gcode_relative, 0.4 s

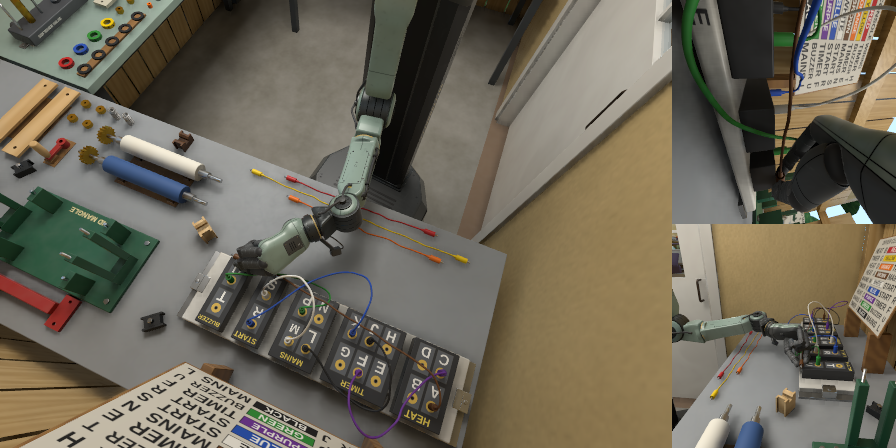R 668 -49 73, 36 -80 -48, 88 11 47, 1, tips 18 41 149, 21 70 151, 8 52 86, -14 49 77. Base. Camera 789 249 852, -36 -19 -91, -50 86 2

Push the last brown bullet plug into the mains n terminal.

G91 G1 X-3.8 Y1.5 Z8.9 A0.2 B0.4 C0.0 S0.0
M100 (thumb) 1.1 14.2 -5.0
M100 (index) 1.9 -13.3 -5.4
M100 (middle) 0.0 0.0 -3.0
M100 (ring) 0.0 0.0 -2.5
